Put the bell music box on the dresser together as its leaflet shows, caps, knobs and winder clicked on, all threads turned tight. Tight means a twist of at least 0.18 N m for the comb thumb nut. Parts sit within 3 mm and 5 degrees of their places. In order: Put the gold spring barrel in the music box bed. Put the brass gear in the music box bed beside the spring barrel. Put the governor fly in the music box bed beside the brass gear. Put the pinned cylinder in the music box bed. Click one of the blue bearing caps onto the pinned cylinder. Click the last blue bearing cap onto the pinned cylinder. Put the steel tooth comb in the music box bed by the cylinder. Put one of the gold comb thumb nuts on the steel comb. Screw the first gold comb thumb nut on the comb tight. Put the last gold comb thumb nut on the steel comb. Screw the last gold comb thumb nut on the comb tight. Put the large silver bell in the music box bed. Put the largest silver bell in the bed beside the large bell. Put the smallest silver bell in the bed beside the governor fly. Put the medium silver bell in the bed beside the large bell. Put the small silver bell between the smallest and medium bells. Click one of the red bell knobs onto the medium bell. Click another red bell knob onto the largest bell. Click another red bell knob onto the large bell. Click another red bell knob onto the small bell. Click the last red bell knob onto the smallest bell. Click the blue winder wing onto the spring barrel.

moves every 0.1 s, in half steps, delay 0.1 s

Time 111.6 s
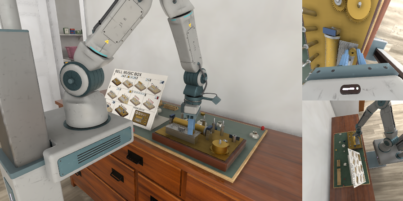C518 R539591424500600501451500413024e501457398

R499500496499616499500
R499498496497616500500
R497498494499616501500
R497498494500616500500
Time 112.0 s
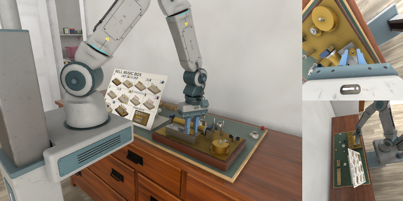C518 R539591425500600500402500479024e499455407

R497498494500616500500
R497498497499614501500
R497498497499614501500
R497498497501616501500
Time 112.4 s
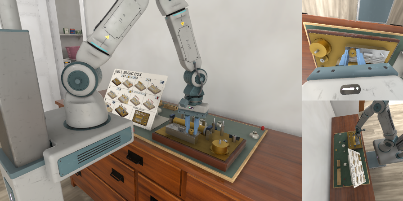C518 R539592424501600500420500560023e498455415

R497498497501616501500
R499498499501616501500
R497498500501616501500
R497498500501616501500
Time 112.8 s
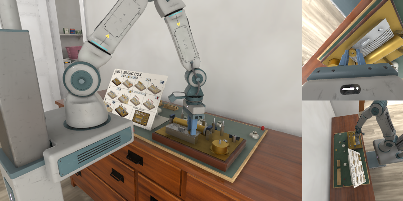C518 R539592424500600500492500600023e497455423

R497498500501614501500
R497498500501614501500
R497498500501616501500
R497498500501616501500
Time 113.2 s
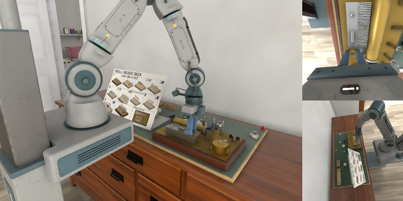C518 R539592424500600500570500572023e495456432

R499498501501614501500
R499498501500614500500
R499498501500614500500
R499498501501614501500
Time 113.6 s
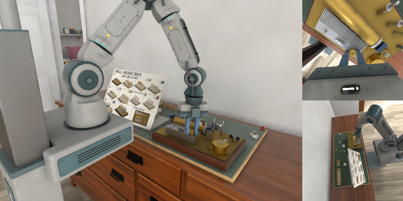C518 R539592424500600500600500495023e494459441

R500498500501614501500
R500498500501614501500
R500498500500612500500
R500498500500612500500
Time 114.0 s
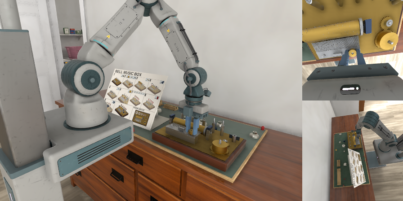C518 R539592424500600500561500421023e492463451

R501498501500614500500
R501498501501600499500
R501498501503580500500
R501498501503558500500
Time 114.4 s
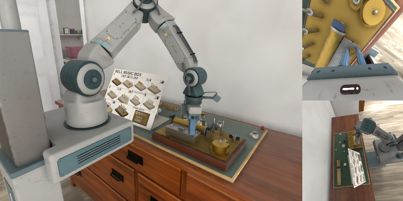C518 R539592424500600500485500401023e490468460

R501498501500538500500
R501498501500520500500
hold
hold
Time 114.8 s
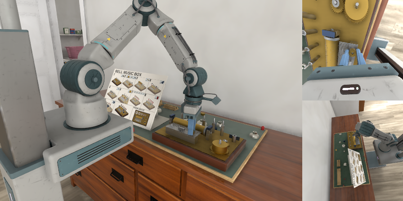C518 R539592424500600500455500411023e490470463

R500500500500500500500
hold
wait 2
R500500500500498500512
hold
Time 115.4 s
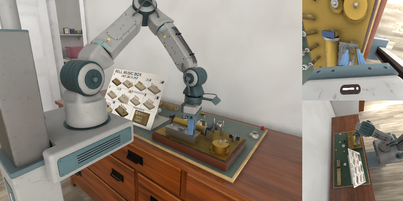C518 R538592424500600500454500411023e490470463

hold
hold
R500500500500498500500
R500500500500480500500
R500498503500454500500
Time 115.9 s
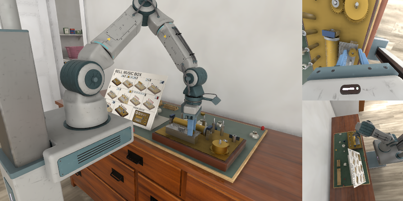C518 R539592424500600500457500410035e490470463

R499498501500422500500
R499500499500398500500
R499500499500386500500
R500498500499382499500
